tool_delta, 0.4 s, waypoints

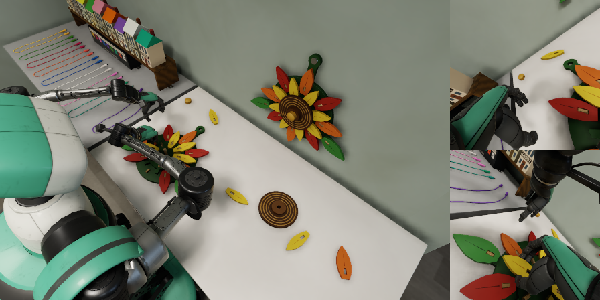R -320 803 642, 0 100 3, 35 -3 94, 31, tips 14 21 125, 23 66 125, 6 67 125, -10 43 56, -22 42 51. L -314 786 806, 1 100 0, -61 1 -80, 59, tips 15 -9 124, 24 -83 125, 7 -83 125, -10 -40 66, -22 -39 60. Base. Camera 855, 0 79 61, 100 0 0

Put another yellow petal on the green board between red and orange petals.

R501501502502501498485t502513498i499493498m500494498r500500499l500500500 L500500500500500500501t500500500i500500500m500501500r500500500l500500500 B500500500
